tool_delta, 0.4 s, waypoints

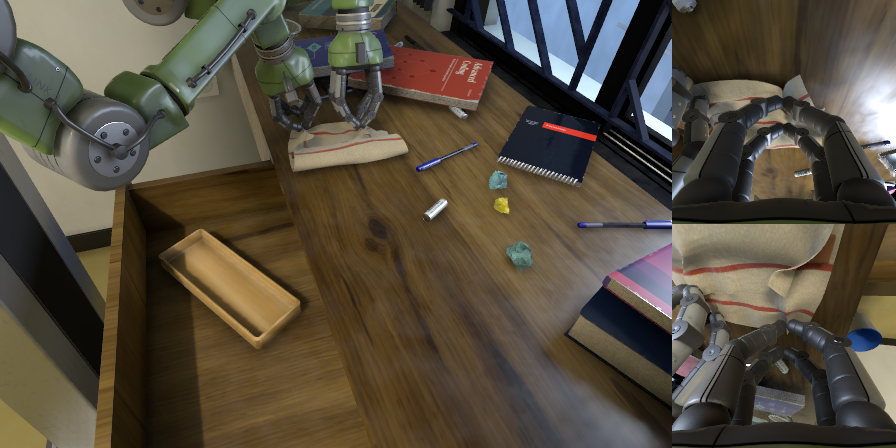R -65 422 736, 18 93 31, -94 26 -22, 0, tips 18 -4 148, 18 11 148, -18 5 149, -18 -6 148. L 40 421 729, 6 97 -25, 98 0 22, 0, tips 18 5 148, 18 -9 148, -18 -6 148, -18 5 148. Base. Camera 1256, 0 69 72, 100 0 0

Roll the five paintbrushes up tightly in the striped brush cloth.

R521494471496500501500t500508496i500489496m500488494r500512495 L466508484501501500500t500493497i500510496m500511495r500489495 B500500500
